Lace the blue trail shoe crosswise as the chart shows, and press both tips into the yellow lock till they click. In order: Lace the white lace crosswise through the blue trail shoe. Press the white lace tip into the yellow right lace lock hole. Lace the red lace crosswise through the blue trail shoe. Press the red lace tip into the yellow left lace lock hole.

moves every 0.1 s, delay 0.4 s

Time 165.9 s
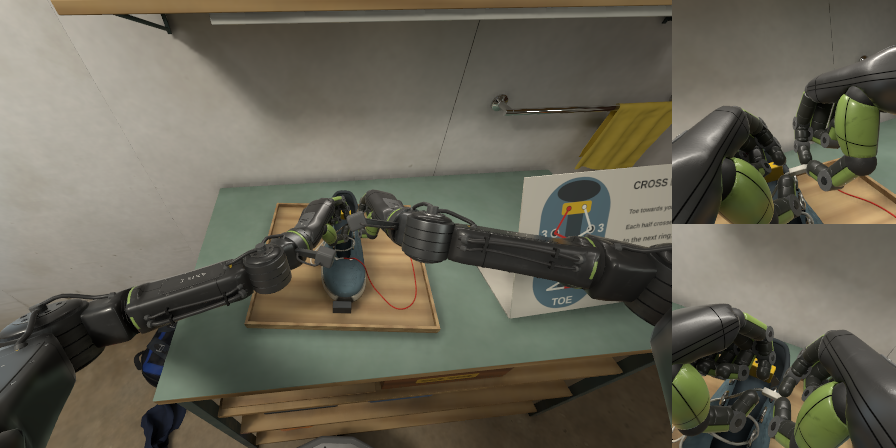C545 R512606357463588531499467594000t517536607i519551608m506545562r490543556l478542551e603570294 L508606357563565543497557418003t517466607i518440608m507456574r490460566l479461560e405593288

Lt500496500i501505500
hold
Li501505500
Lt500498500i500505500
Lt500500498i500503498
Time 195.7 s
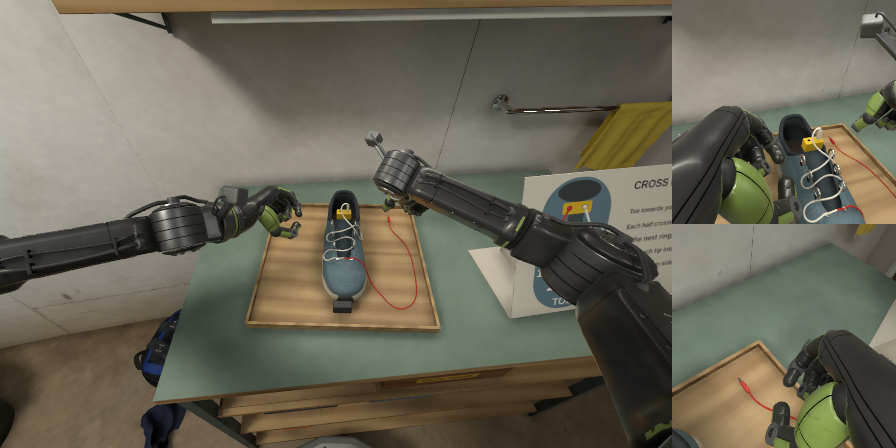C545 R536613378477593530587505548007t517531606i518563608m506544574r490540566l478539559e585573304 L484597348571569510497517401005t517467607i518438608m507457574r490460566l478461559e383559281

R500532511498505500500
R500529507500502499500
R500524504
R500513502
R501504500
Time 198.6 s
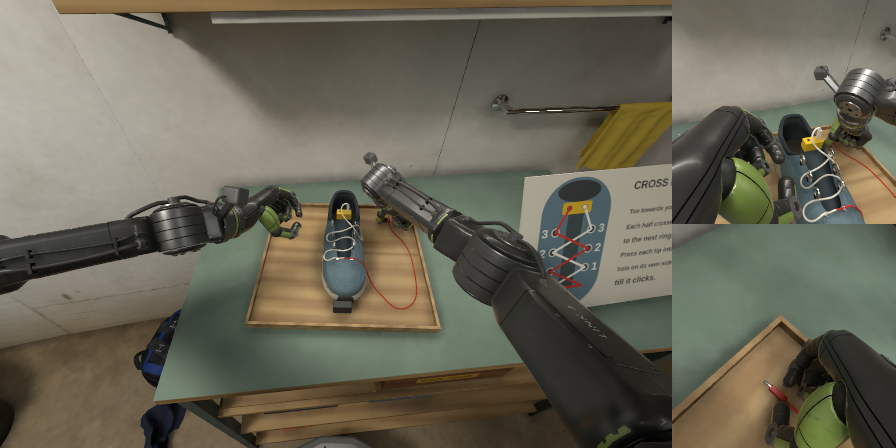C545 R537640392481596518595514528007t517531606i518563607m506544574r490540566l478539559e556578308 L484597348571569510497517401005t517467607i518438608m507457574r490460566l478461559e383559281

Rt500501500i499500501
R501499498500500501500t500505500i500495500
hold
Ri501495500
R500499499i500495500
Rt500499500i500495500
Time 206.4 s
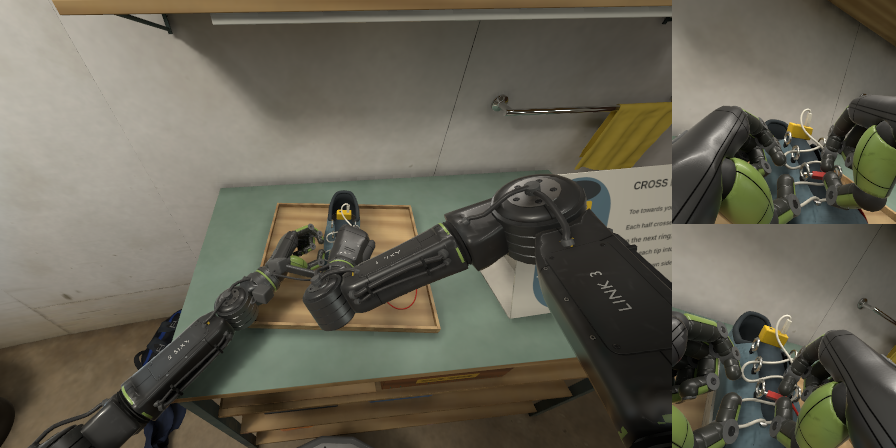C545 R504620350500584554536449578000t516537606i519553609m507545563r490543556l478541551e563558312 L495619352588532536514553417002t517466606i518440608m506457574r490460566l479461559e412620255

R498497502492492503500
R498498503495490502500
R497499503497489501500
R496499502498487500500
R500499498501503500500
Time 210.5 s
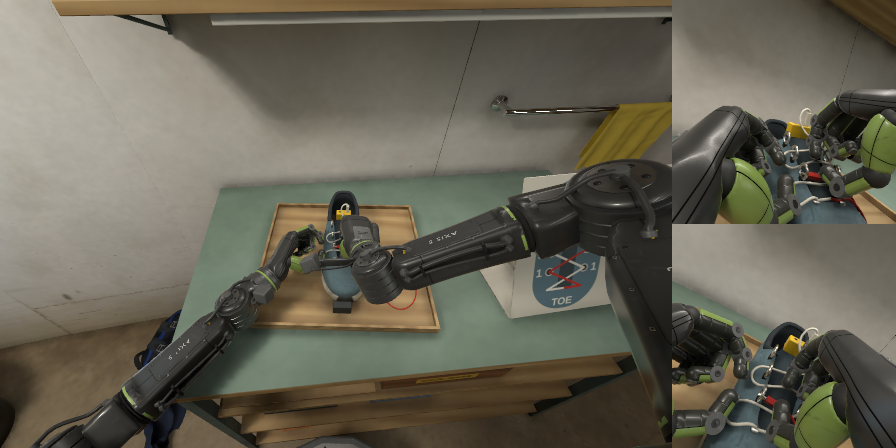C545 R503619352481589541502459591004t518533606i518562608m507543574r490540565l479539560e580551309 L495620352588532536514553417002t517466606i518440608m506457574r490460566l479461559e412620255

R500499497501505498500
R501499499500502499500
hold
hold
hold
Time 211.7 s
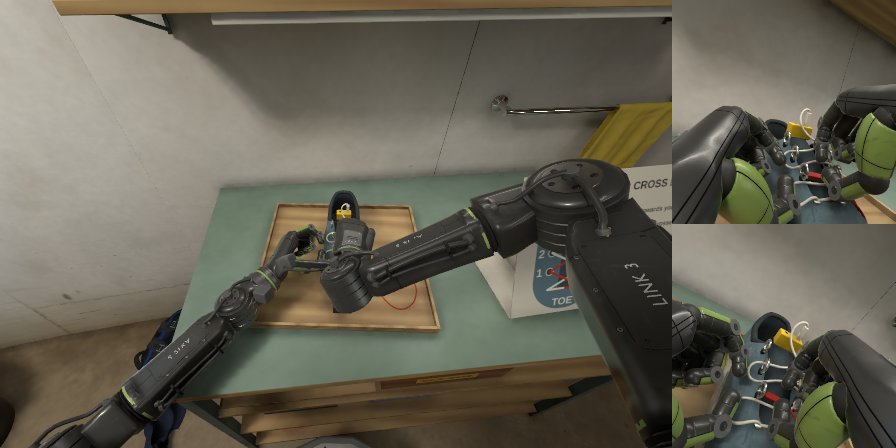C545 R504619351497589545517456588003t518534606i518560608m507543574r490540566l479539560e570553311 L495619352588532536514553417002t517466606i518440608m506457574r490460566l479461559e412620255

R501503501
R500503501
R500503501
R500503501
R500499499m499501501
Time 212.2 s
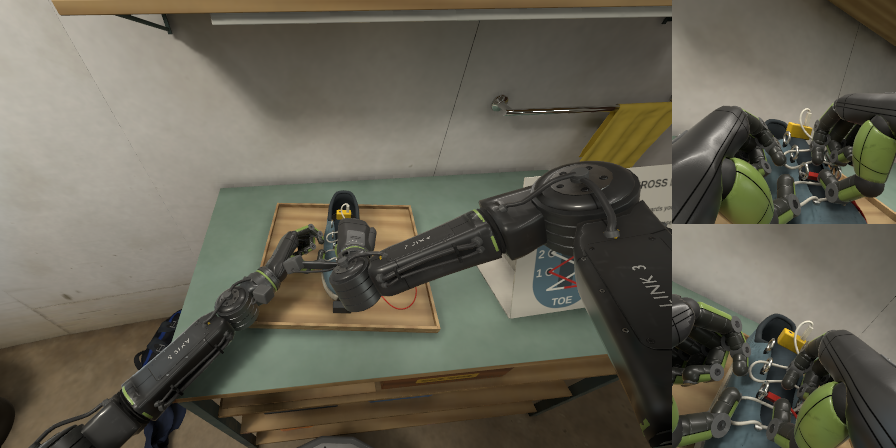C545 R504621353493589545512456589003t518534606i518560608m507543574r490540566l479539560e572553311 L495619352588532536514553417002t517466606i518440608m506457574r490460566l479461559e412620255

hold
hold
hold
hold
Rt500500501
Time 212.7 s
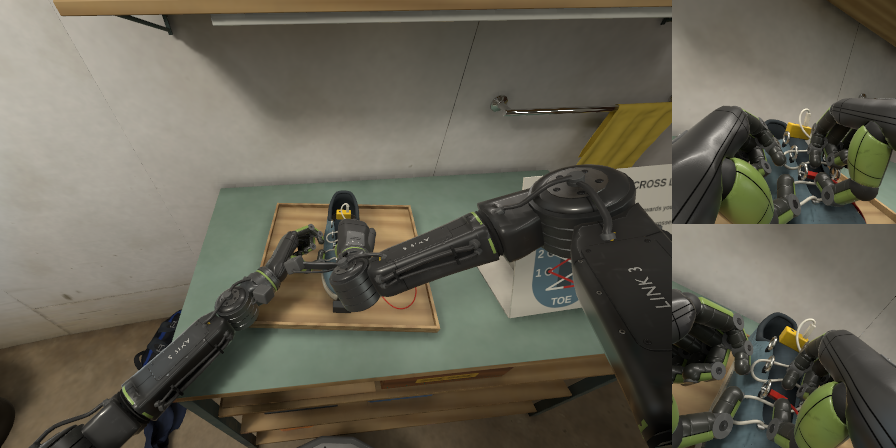C545 R504622353493589545513456589003t518534606i518560608m506543574r490540566l479539560e572554311 L495619352588532536514554417002t517466606i518440608m506457574r490460566l479461559e412620255

R501500498
hold
R501500498
hold
R501500499t500504500i500495500
hold
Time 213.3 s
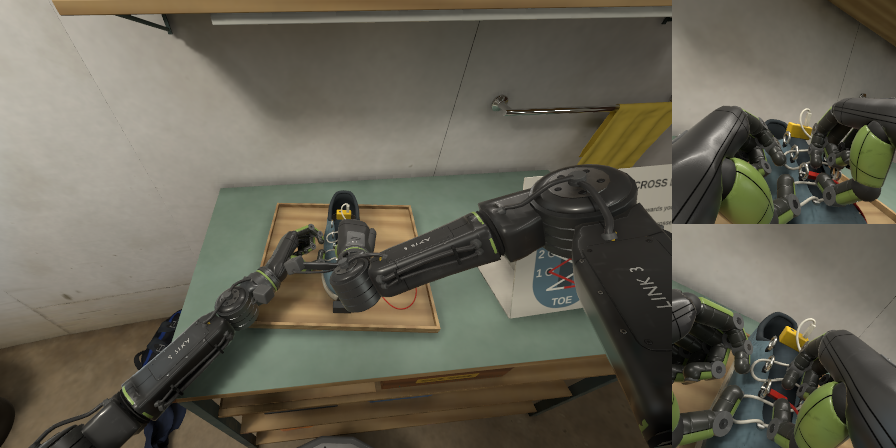C545 R504622353493589545512456589003t518534607i518560608m506544575r490540566l479539560e572554311 L495619352588532536514553417002t517466606i518440608m506457574r490460566l479461559e412620255

Ri501494500
Ri501494499
Rt500497499i501494499
Rt500500498i500498498m500500499l500500499
Rt500503497i500496497m501500497r500500497l500500497
Rt500505498
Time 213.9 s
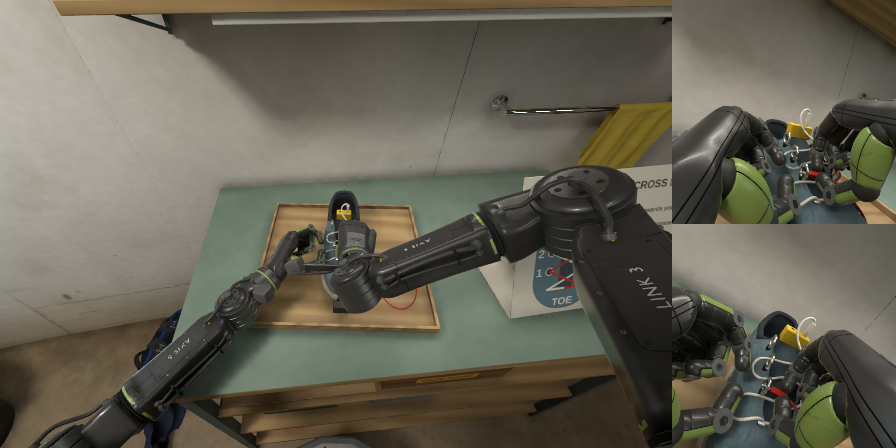C545 R504622353493589545512456589000t518537607i519556609m506544575r490540566l479539560e573554311 L495619352588532536514553417002t517466606i518440608m506457574r490460566l479461559e412620255

Ri501496498m500500497r500500497
Rm500500497r500500497l501501497
Rm500500497r500500497
R501500499m500500497r500500497
Rm500500497r500500497l500500498
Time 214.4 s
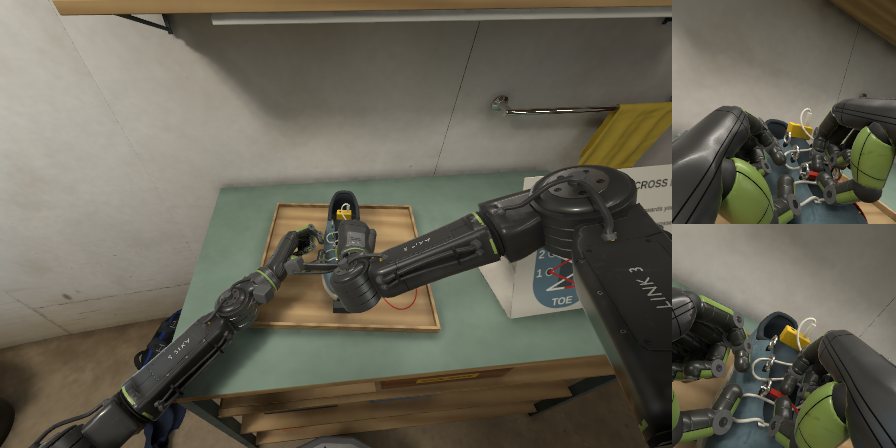C545 R504622353493589545512456589000t518536606i519553608m506544573r490540564l479539557e573554310 L495620352588532536514553417002t517466606i518440608m506457574r490460566l479461559e412620255

R500499499500500499500t501507497i501493496m500500497r500501498
R500498499500500496500t501511494i502489493m500500497l500501498
R499497498500499494500t501511495i502490494m500500497r500501498
R498496498501499492500t501507497i502493496m500500497l500501498e495503501
R498495498501499491500t501506498i501494497m500500497r499501498e497510500
R498496498500499493500t501506497l500501499e496509500
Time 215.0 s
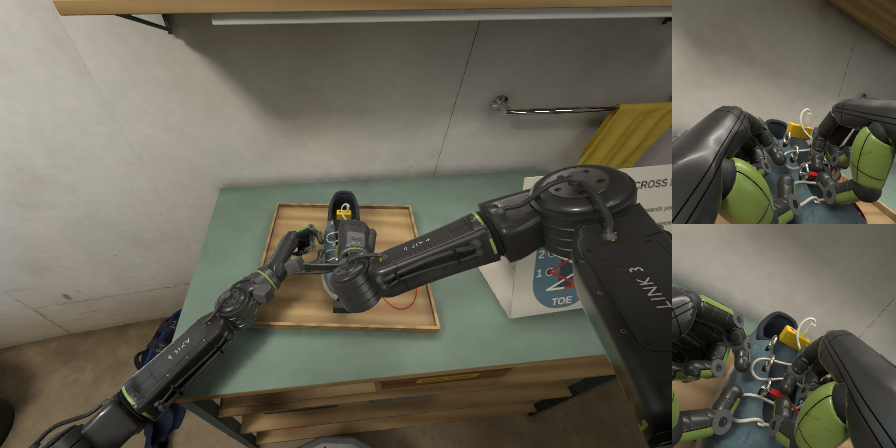C545 R504622353493589545512456589000t518537606i519553608m506545568r490540559l479540554e572554311 L495619352588532536514553417002t517466606i518440608m506457574r490460566l479461559e412620255

R499497499500500495500m500500498e496502501
Ri501494496r500501499e497501500 Le499500501
hold
hold
hold
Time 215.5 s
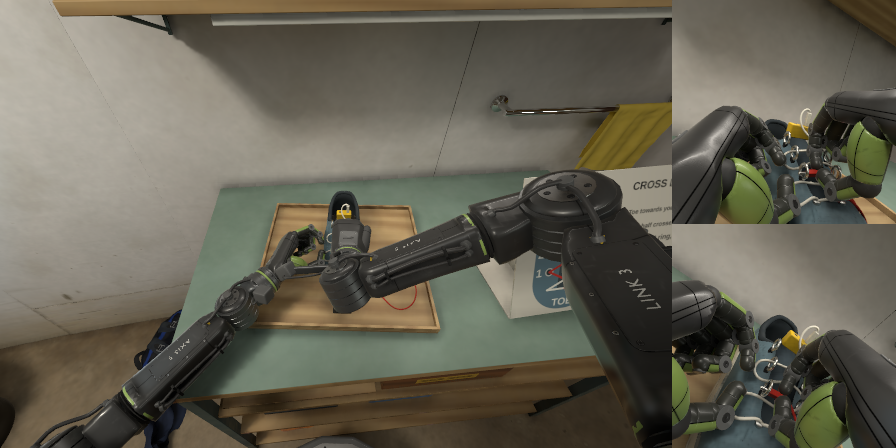C545 R504621352505589545504454589000t518537606i519553608m506545564r490542557l478541551e570556311 L495620352588532536514553417002t517466606i518440608m506457574r490460566l479461559e412620254

hold
R500498499
R499498499500499499500
R498498499500498498500
R498498499501499497500
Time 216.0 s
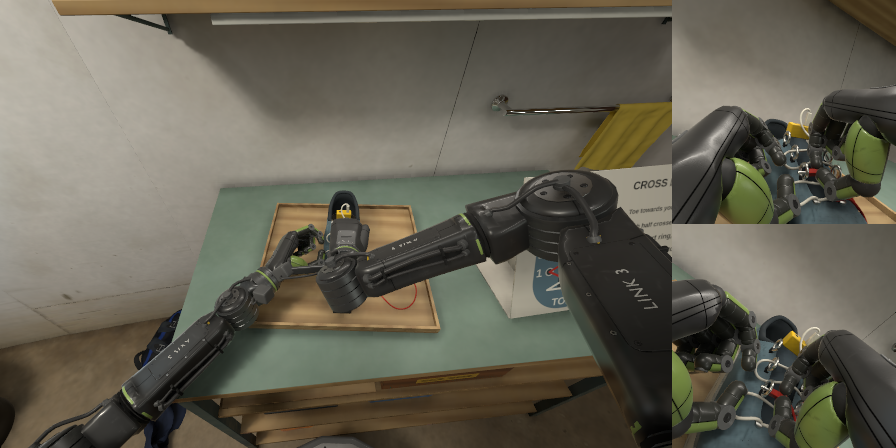C545 R504620352507589545504454589000t518537606i519553608m506545563r490542556l478542551e569556311 L495620352588532535514553417002t517466606i518440608m506457574r490460566l479461559e412620255

R498498499501499498500
R497499500500499498500
R496499500
R496499499500499499500
R497499499500499499500
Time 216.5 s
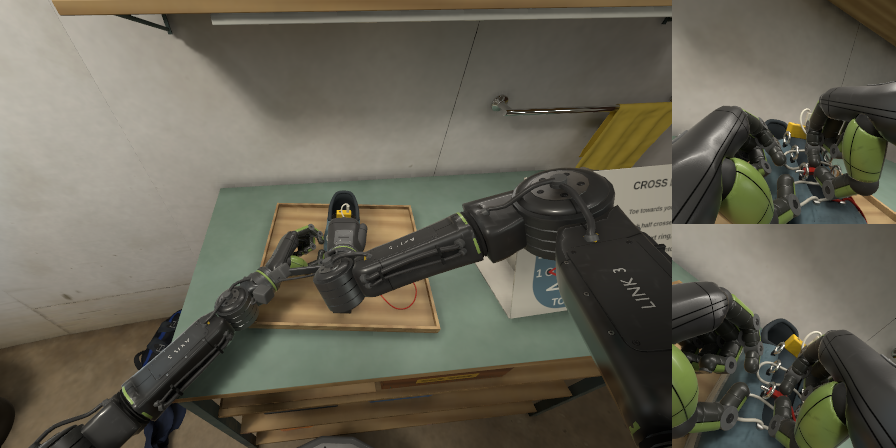C545 R503620352509588546501454589000t518537606i519553608m506545563r490542556l478542551e568556311 L495619352588532536514553417002t517466606i518440608m506457574r490460566l479461559e412620255

R498499499
Rt501507496i502493495
R500499499t501509495i502491494r500501500
hold
hold
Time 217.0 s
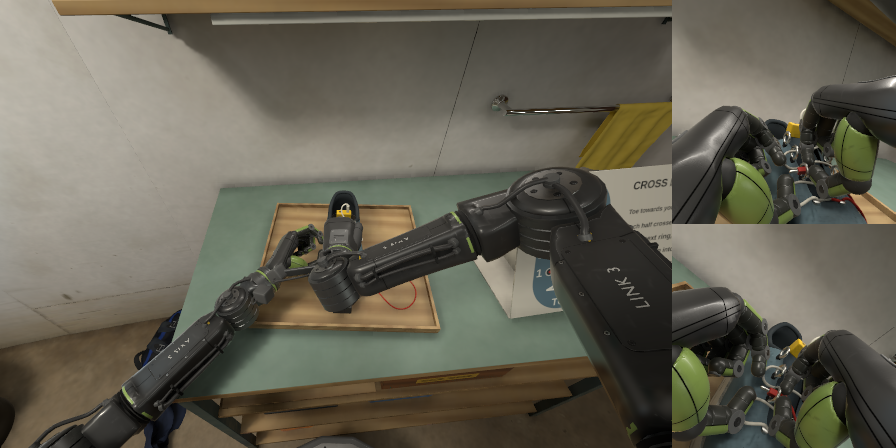C545 R501620353510588546498454589000t517537606i519553608m506545563r490542556l478542551e566556312 L495620352588532536514553417002t517466606i518440608m506457574r490460566l479461559e412620255

hold
hold
hold
R499499498t500510495i500490494 L503499501500502500500
Rt501511494i501489493 L506500503500503499500
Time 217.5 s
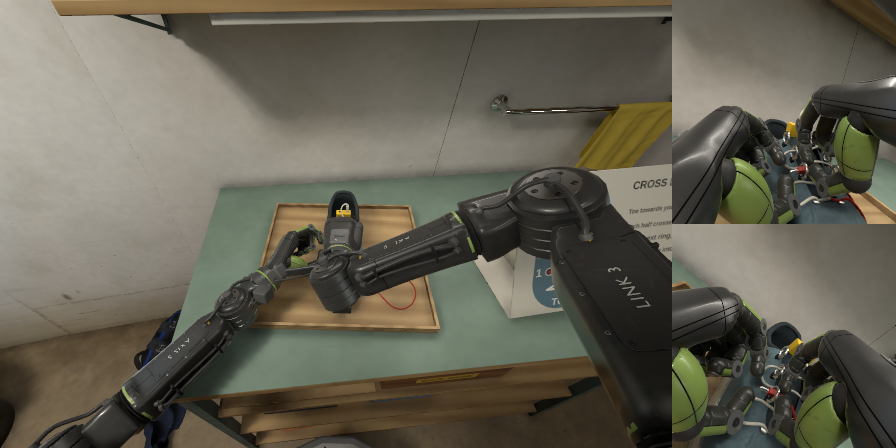C545 R501620353510588546498454589000t518537606i521553608m506545563r490543556l478542551e566556311 L495620352588533536514553417002t517466606i518440608m506457574r490460566l479461559e411620255

Rt501512493i501488492 L507500503500503499500
L506500503500502500500
R500500499500500500500t502509495i502490494r500500499 L505500501
Rt502508496i502492495 L505500500500501500500
Ri502490494 L504500500
Rt502510495i502489493
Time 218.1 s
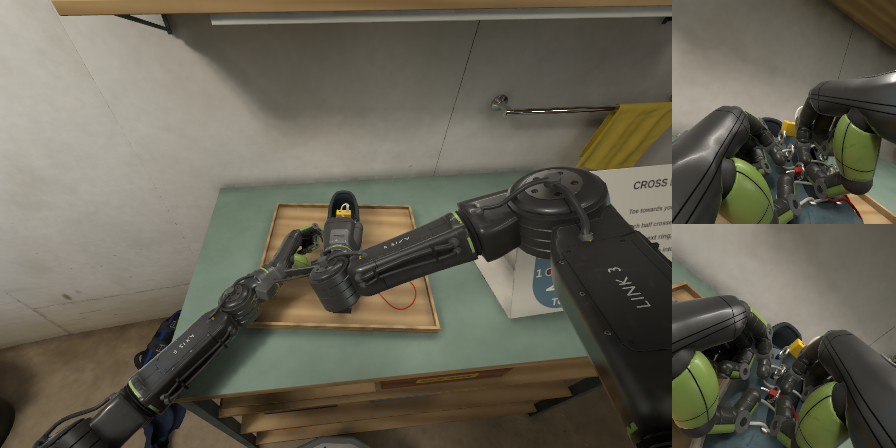C545 R501620352510588546498454589000t516537606i519554609m506545563r490543556l478542551e566556311 L497620353589532532511553416002t517466606i518440608m506457574r490460566l479461559e413620257

Rt502511494i501488492
Rt502512493i502487491
R500499499i503488492 Lt500500501
Ri503487491 Lt500495501i501505500
Lt500495500
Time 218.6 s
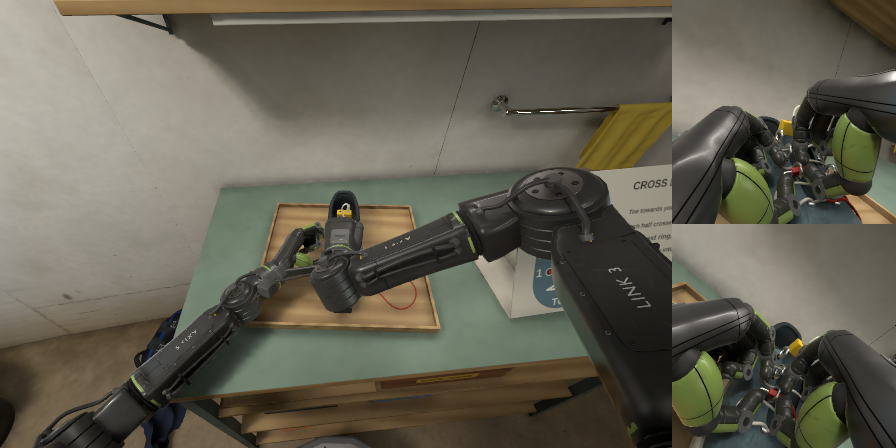C545 R501620353510588546498454589000t516537607i519554609m506545563r490543556l478542551e567556312 L498620354590532531510553416002t517466606i518440608m506457574r490460566l479461559e413620259

Ri503487491 Li501505500
Li500505499
Li500505499
Lt500501499i501505499
Li500502500
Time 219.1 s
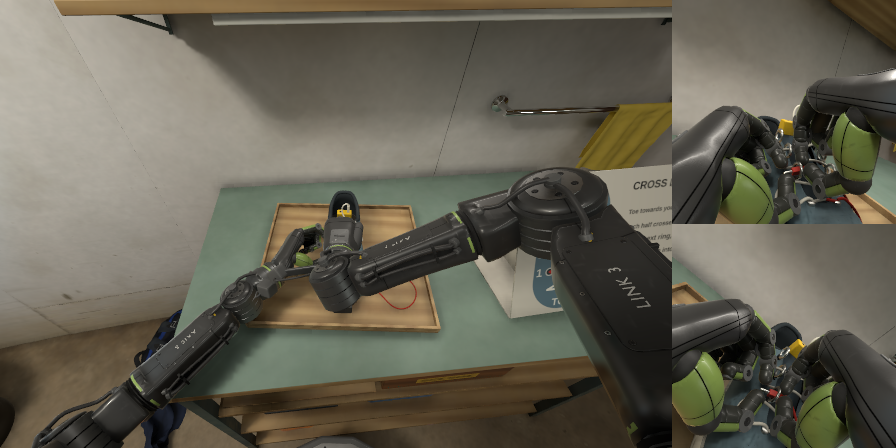C545 R501620353510588546498454589000t516537606i519554609m506545563r490543556l478542551e567556312 L498620354590532530510553416000t518465607i519444608m506457574r490460566l479461559e413619259

Lt500495497i501505497m500499499r500500499
Lt501488495i502508494m500500497r500500497l500500497
Lt502484492i503512491m500500497l501500497
Lm500500497r500500497
Lt501487494i502510493r500500499
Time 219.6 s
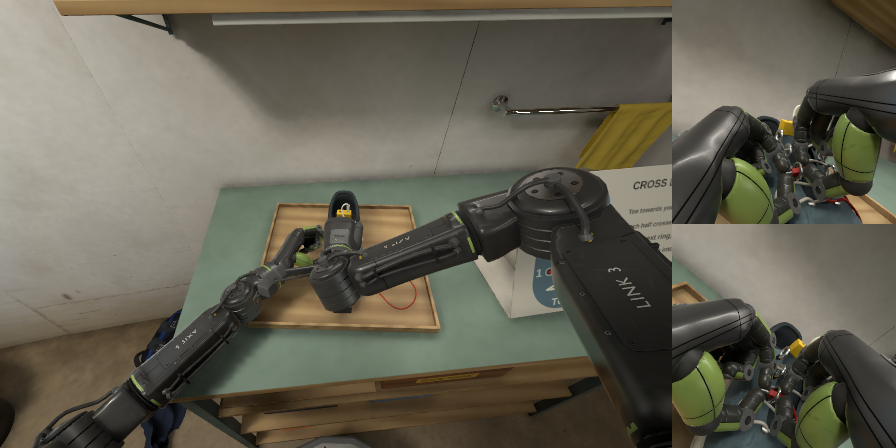C545 R501620353510588546498454589000t516537606i519554609m506545563r490543556l478542551e566556312 L498620354590532531510553416000t518465606i519449608m506457574r490460566l479461559e413620259

L503498499t501493497i501503497m500500501r500500501l500500501
R500498499 L503497499t500501500i499494500m500500502r500500502l500500502
R500497499 Lt500503501i499491500r500500502
L503496499t499505502i498491501m500500502r500500502l500500502
L502497499t500505502m500500502r500500502
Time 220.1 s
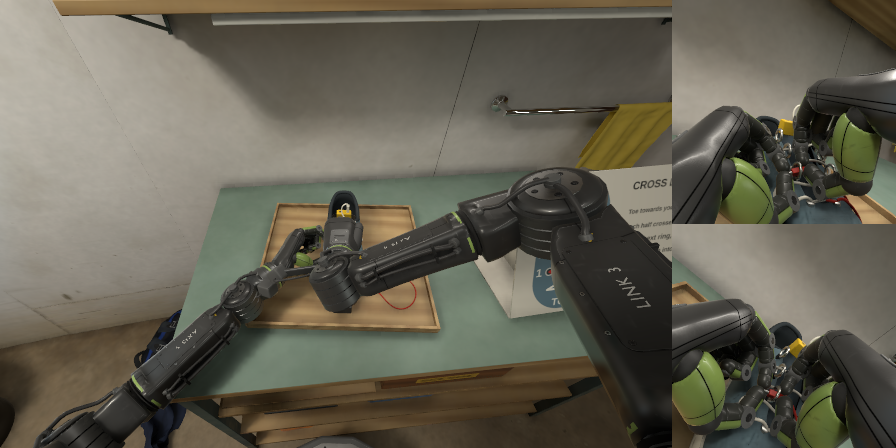C545 R501620353510588546498454589000t516537606i519554609m506545563r490543556l478542551e566556312 L498620354590532531510553416000t518463606i519449608m506456570r490460562l479461556e413620259

Rt502509495i502490493 Li499499500m500500502
Rt502505497i501493495
Li500501500
Rt502507497i501492495
Rt502506497i502494496
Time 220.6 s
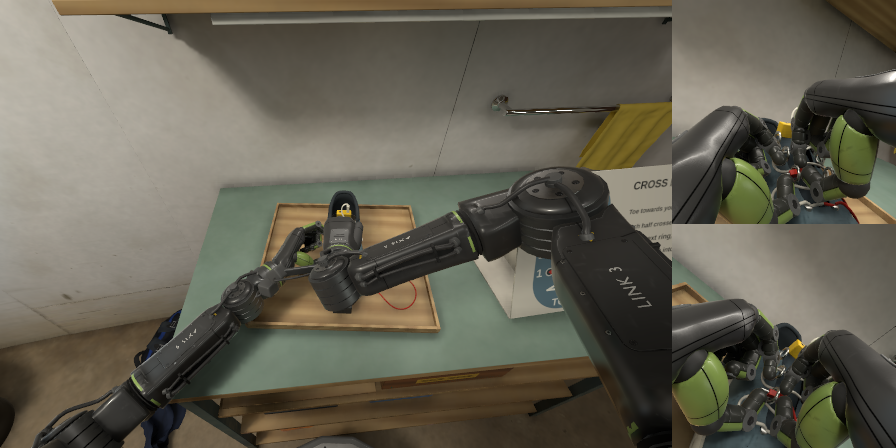C545 R501619352510588546498454589000t516537606i519554609m506545563r490543556l478542551e566555311 L499619354590532531510553416003t517466606i518439608m506457573r490460566l479461559e413619259

L502499499
Rt501506497i500493495 L502499499498499500500
Rt501507496i500492495 L503500498497499500500
Rt501506497i501493496 L503500499496500500500
Ri501494496 L503499499496500500500
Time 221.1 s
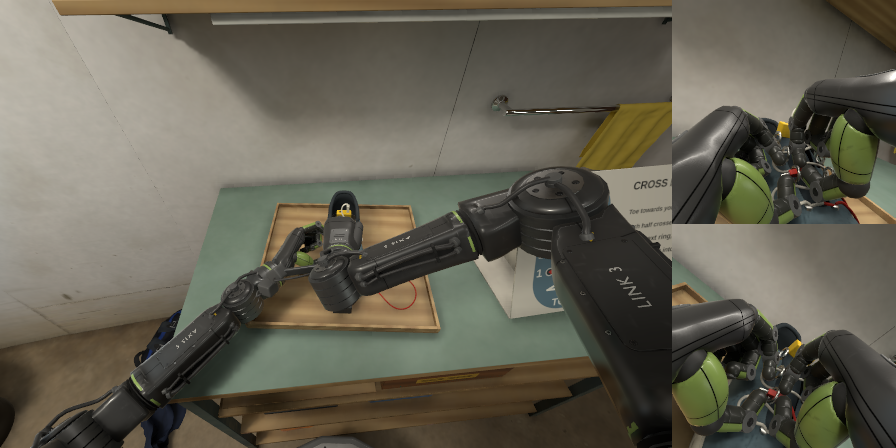C545 R501619352510588546498454589000t517537606i520553608m506545563r490543556l478542551e566555311 L499619354590532531510553416003t517466606i518440608m506457574r490460566l479461559e413619259

L504499498497500500500
Rt501507496i500492495 L503499498498500499500
Rt501506497i501493496
L501499499500499500500
Lt500496500i501505500
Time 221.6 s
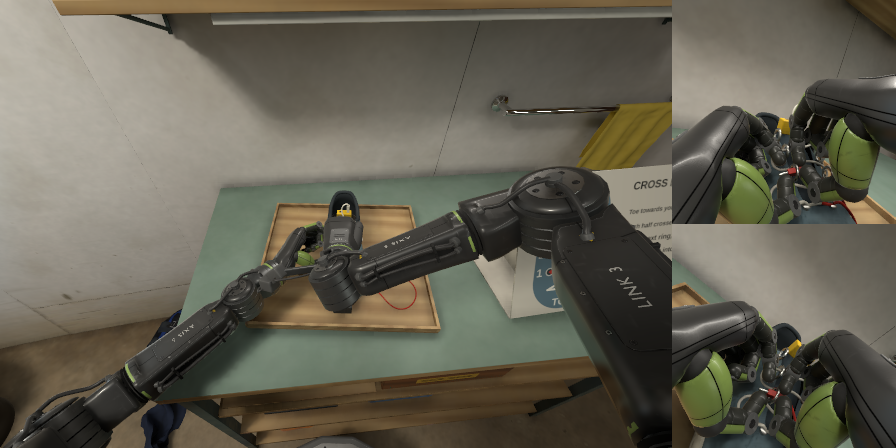C545 R501619352510588546498454589000t517537606i519553608m506545563r490543556l478542551e566555311 L499620354589534529510548413003t517466606i518440608m506457574r490460566l479461559e409616262

hold
Li501505500
Lt500497500i500505500
Lt500498500i500500499
Lt500498500
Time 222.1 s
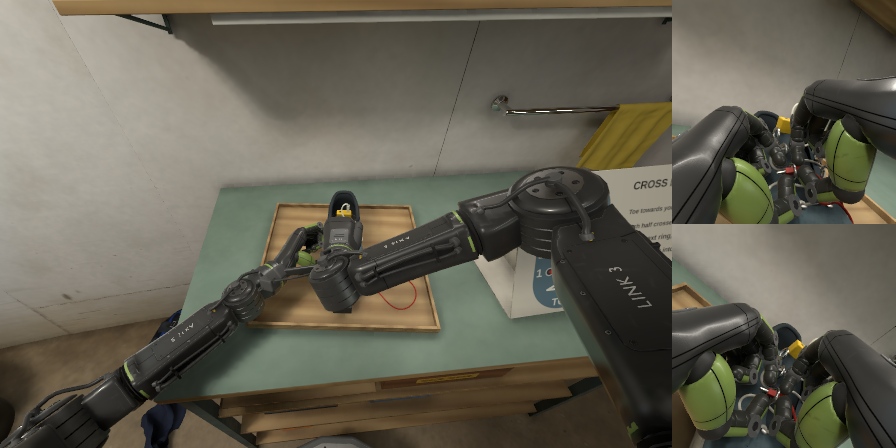C545 R501619352510588546498454589000t517537606i519553608m506545563r490543556l478542551e566555311 L500620353589534529511546412001t517466607i519442608m506457574r490460566l479461559e408615263

Lt501499498i501504498
Lt501498498i501506498m500500498r500500498l500500499
Lm500500497r500500497l500500498
Lt500497498
Lt500496498i500505498m500500497r500500497l501500498
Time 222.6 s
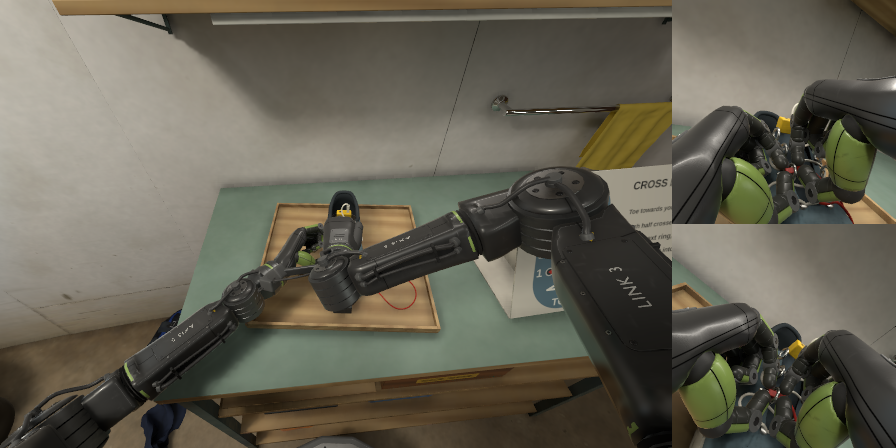C545 R501619352510588546498454589000t517537606i519553608m506545563r490543556l478542551e566555311 L500620353589534529511547412000t517462607i519445608m506457574r490460566l479461559e408615263

Lt500495497i501506497m500500497r500500497l501499498
Lm500500497l501499498
Rt501505498i501495497 Lt501493497i502507497m500500497r500500497l500500498
Rt500502499i500498499 Lt501493496i501507496m500500497r500499497l500500498
Rt500499500i500501500 Lt501492496i501508495l500500498
Rt500497500i499503500 L502499499t501491496i500509495m500499498l500499498
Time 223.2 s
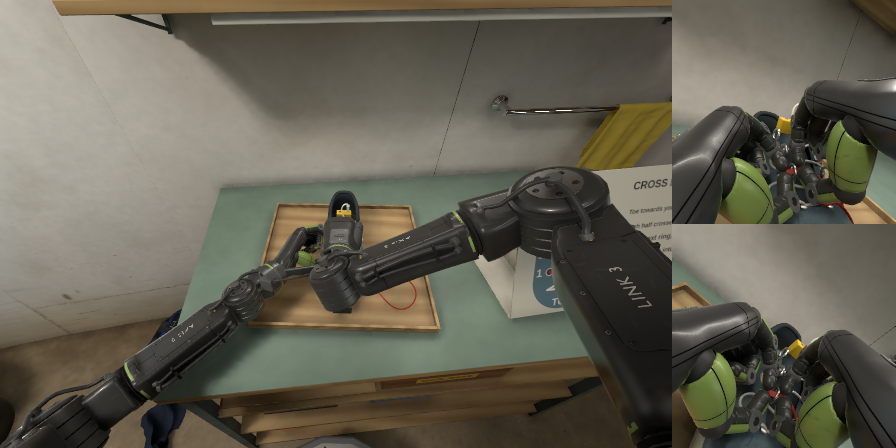C545 R501619352510588546498454589000t517537606i519553608m506545563r490543556l478542551e566555311 L500619353589534529511547412000t518464606i519447608m507456569r490460562l479460556e408615263

Rt500495501i499505500 Lt501491495i501509494r500499499
Lt501490495i500510494m500499498
Rt500499500i499504500m500499502r500499502l500499501 Lt501489494m500500499r499499499
Rt501502499m500499506r500498504l500498503 Lm500500499r499499499l500499499
Rt501502499l501498506 Lt502488493i503512492m500500499
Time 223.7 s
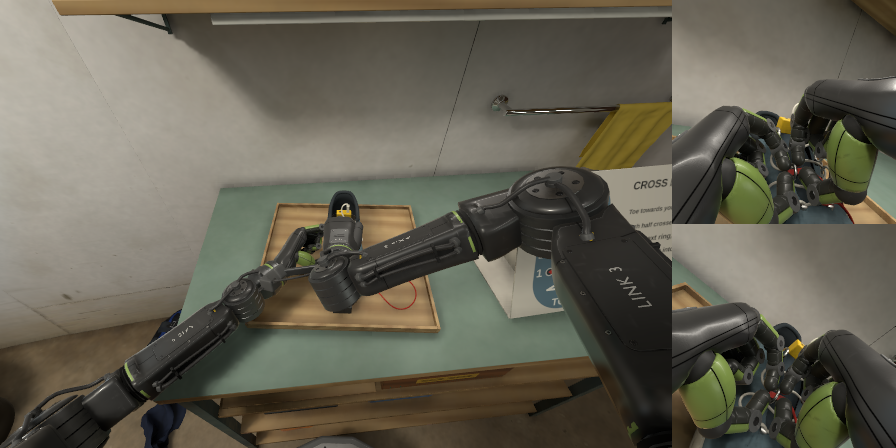C545 R501619352510588546498454589000t516535607i519555608m506545563r490543556l478542551e566555311 L500620354589534529511547412000t518463606i522448608m507456565r490459558l478459553e408615263

Rm500500506r500499506l500499504 Lt502487493r500499499
R501498499i500500499m500500505 Li503513491
R503494497m500500505r500499504l500500502 Lt502486492i503514491m500500501
R505488496m500499503r500499503 L500500499t502485491i503514490
R506479495500500501500m500500502r500500502 L496501499i503515490r500500501l501501501
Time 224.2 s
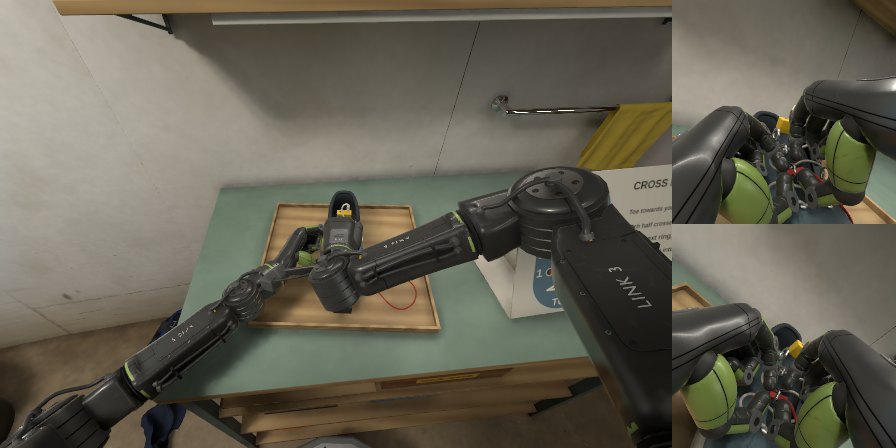C545 R501619352510588546498454589003t517534606i518560609m506544568r490541560l479540555e566555311 L500619353589534529511547412000t517463606i519448609m507455563r490458557l478458552e409615263

R508472494500500502500r500500502l500500501 L492502500t502484490i503516489m500500501
R518474491499498507500l500500501e531481493 L490501500500500502500t502483490i503516488m500500499
R529479489498495512500m500500501 L490499500500500505500t503482489r500500499l500500499
R537484487497494515500 L492495500500500510500m500500499
R539487486497493516500l501499501 L492493500499499514500t502486492i502513491m500500499r500499498l500499498
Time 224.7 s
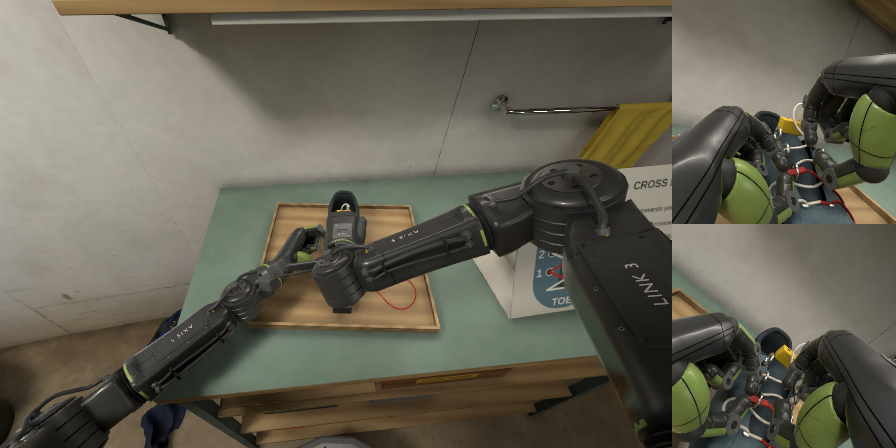C545 R503613351509588546499454589003t517534606i518560608m506543573r490540565l478540558e569553311 L498620353590534529511547412000t517463607i519448609m507455564r490457557l478459552e408616262

R539488487497493516500e566498459 L490490500498499517500t502488493i502512492e480472519
R539489486497493516500e563499451 L489489499498499519500t502486491i502514490e472439536
R539489485497493517500e559502443 L489482496498500521500t502486492i502513491e471421543
R540488487498494517500 L482474499498498522500t502488493i502512492
R539489487497494516500 L484474498497497521500t502486491i502514490
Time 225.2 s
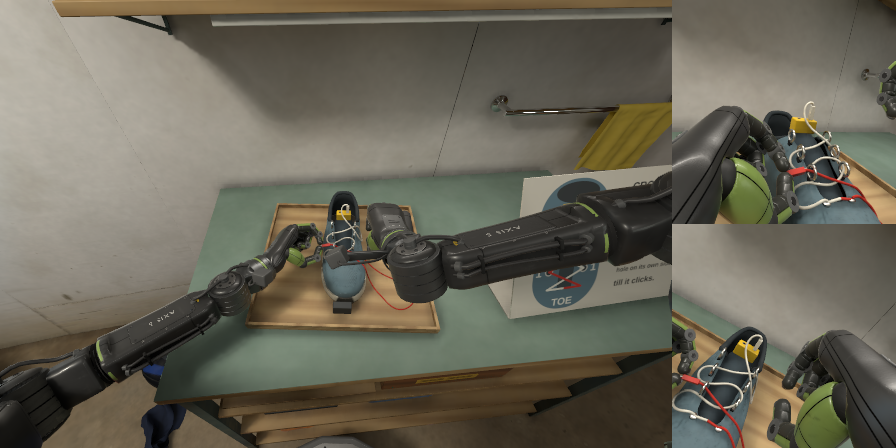C545 R518604345484589542500458591003t517534606i518560608m506543574r490540566l479539559e596548301 L493620354583548530504547412000t517463607i520448609m507455563r490457556l478458551e398605268

R538490486497493516500 L488473497498498520500t503484490i503515489
R538489486497493517500 L490472496498499519500t503481488i504517487
R536490487498494516500 L490472496497499519500t503480487i504519485
R528491490498495512500e508505470 L490470497497498519500t504478485i505520483e505454511
R518493493499496509500 L490467496498497519500
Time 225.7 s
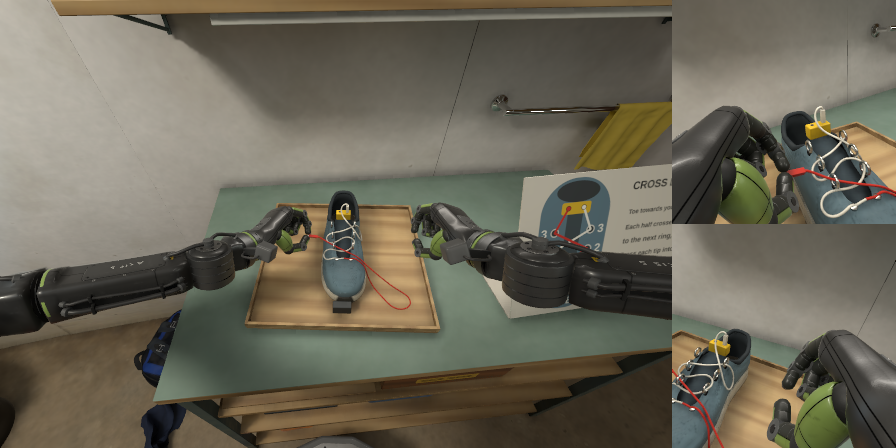C545 R538597337453582533501463593003t517534606i518560608m506543574r490540566l479539560e625549271 L486610353560575529490542410000t517463607i519448609m507455563r490457556l478458551e387573283

R509496496 L490462495498496519500
L490458492498496518500e510458504
R499498499 L492451490499495515500e511457501
L492447488499493513500e511460499
L493444487500493510500e511461496
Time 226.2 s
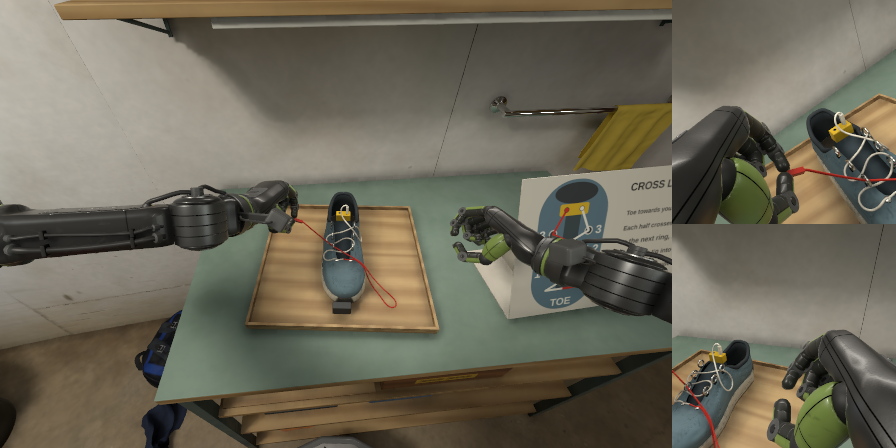C545 R552594333433570525501467594003t517534606i518560608m506543574r490540566l479539560e634552244 L479596351528592527481533408000t517463607i519448609m507455563r490457556l478458551e388550289

L494444488500493509500e512463495
L494444488500493509500e513465494
R499499499 L495444488501493509500e514466493
L494445488501493508500e515467491
L495446488500493508500e517468491
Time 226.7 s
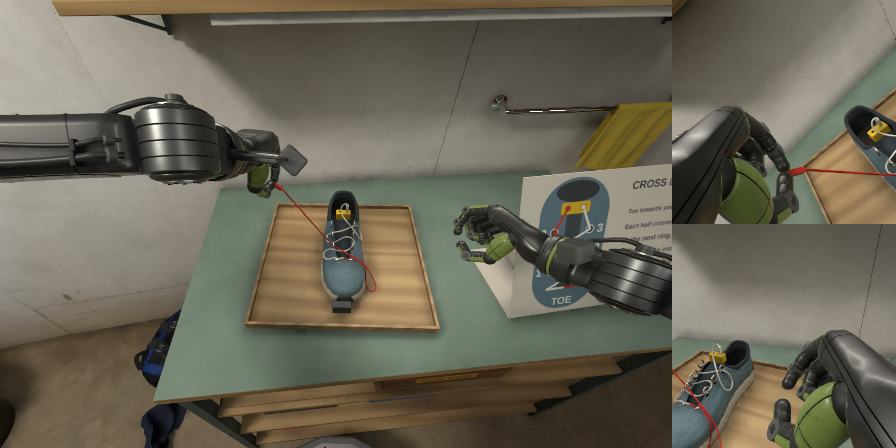C545 R552593332433570525501467594003t517534606i518560608m506543574r490540566l479539560e634552243 L473569346501596528483527405000t517463607i519448609m507455563r490457556l478458551e393528289

L504448488500493509500t503480486i504519484e527467495
L516453490500493510500t503481488i504518486e539465499
L534468494500494509500e551469505
L548483498499496508500t502485491i503515489m500499499e560476511
L555493501499498507500e564484512
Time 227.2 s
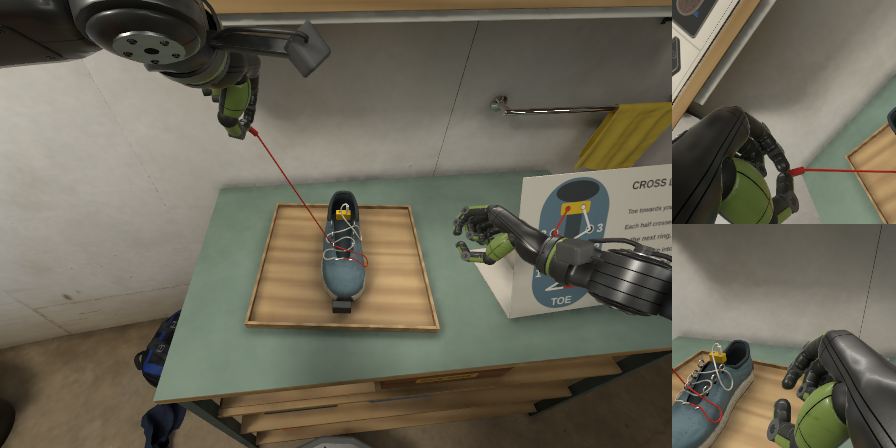C545 R552593332433570525501467594003t517534606i518560608m506543574r490540566l479539560e634552243 L470540340482595527492526404000t517463607i519448609m507455563r490457556l478458551e400510284

L555497502499498505500t501489493i502511492e563490509
L553501504t502488493i503512492e558497508
L551504507499501499500t501489494i502511493m500500501e552503508
L549508512499503496500t502487493i503513491e544509508
L547511516499504492500t502485491i503515489
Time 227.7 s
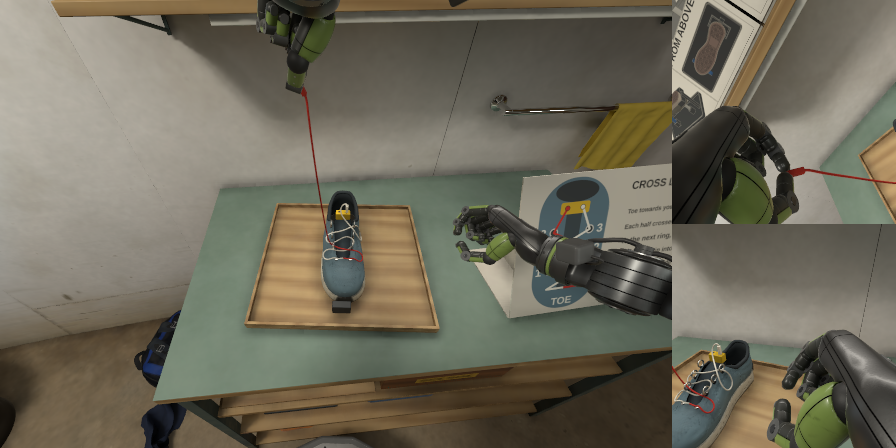C545 R552593332433570525501467594003t517534606i518560608m506543574r490540566l479539560e634552243 L492528339465591523496523403000t517463607i519448609m507454562r490457556l478458551e428495288

L544515520499506488500t503483489i504517487
L540517522499507484500t503481487i504518485
L536519524499507482500t503479486i504520483
L533521524499507482500t503478485i505521482
L529524524500507481500e502523515
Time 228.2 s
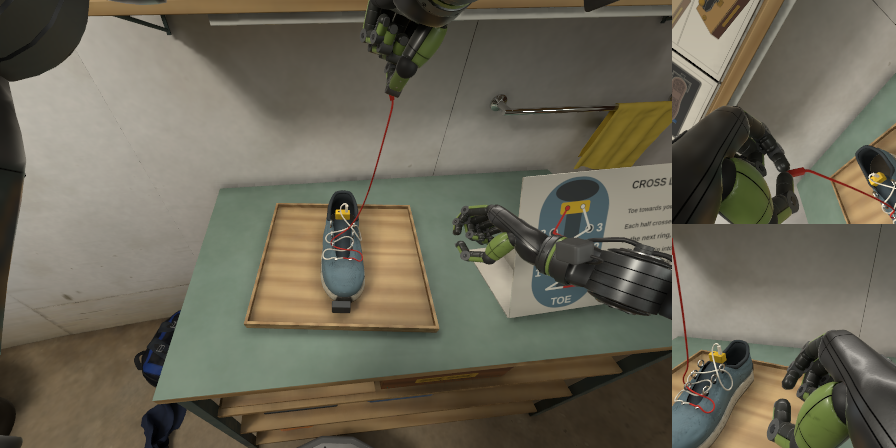C545 R552593332433570525501467594003t517534606i518560608m506543574r490540566l479539560e634552243 L520533345472593521494521402000t517463607i519448609m507454563r490457556l478458551e454498292

L525526524501507481500
L519529523501506481500
L514533522502505480500e487536521
L509537522503504480500e482545522
L504540521503504480500e481545519
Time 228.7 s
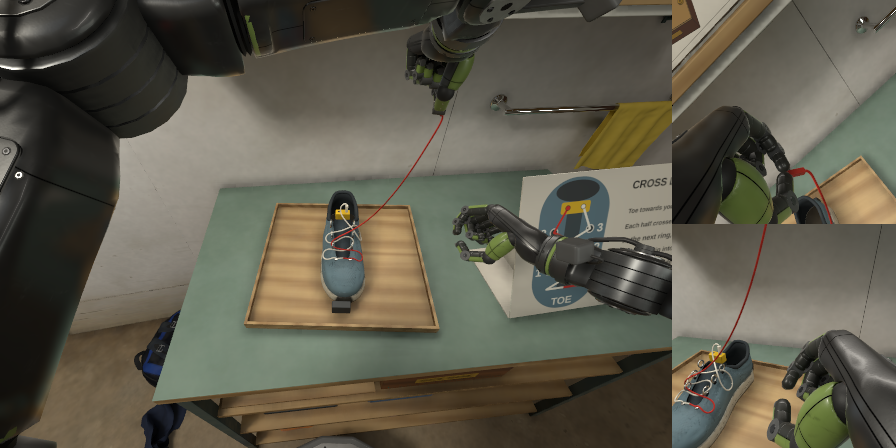C545 R552593332433570525501467594003t517534606i518560608m506543574r490540566l479539560e634552243 L540545358505598520488521403000t517463607i519448609m507454563r490457556l478458551e460510300

L500541519504503481500
L497541516504502481500
L493541509504502481500
R498499500 L486542502503502481500
R494498508500499502500 L478540491502501481500t503480487i505520484
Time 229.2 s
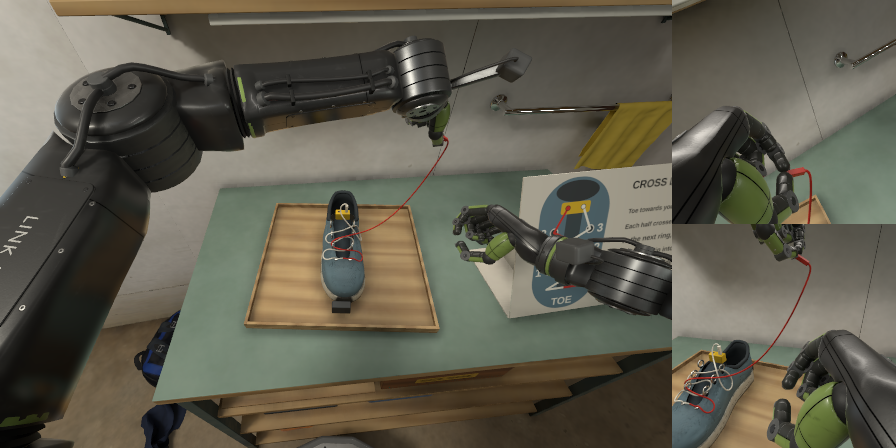C545 R552593332433570525501467594003t517534606i518560608m506543574r490540566l479539560e634552243 L548562369536591521488527404000t517463607i519448609m507454563r490457556l478458551e453529310

R488497518501498504500e496496524 L471537481502501481500t503479486i505520483e456559491
R480496529502498506500 L466532474502500482500t503478485i505521482e456557484
R475495537502497508500 L465528471501500484500
R475497538501497508500 L472522474501500488500
R477497535502498507500 L480514481501500492500
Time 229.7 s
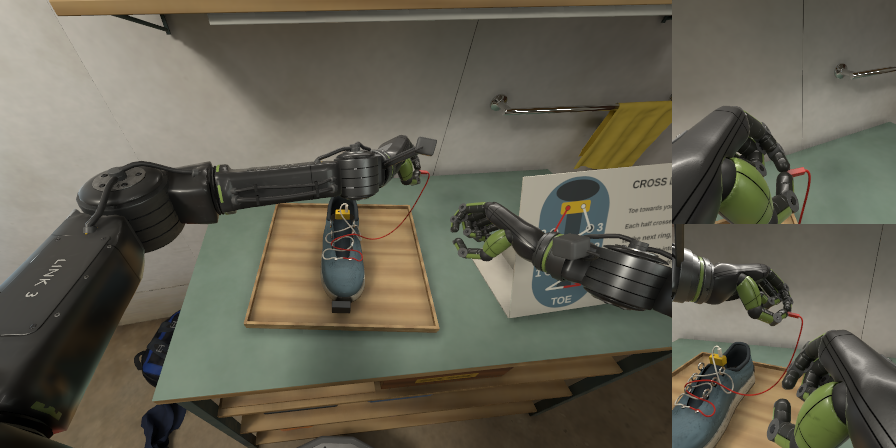C545 R550592335431568524500467594003t517534606i518560608m506543574r490540566l479539560e633552245 L543585371568569525498536407000t517463607i519448609m507454563r490457556l478458551e438556313

R480502526502499505500 L490506490
R483508516501499503500 Lt503480487i505520483
R486511510 L499499499500500499500t502484490i504516487m500500499r500500499
R488511506 Lt502489494i503512491
R492506502500501500500 Lt501490494
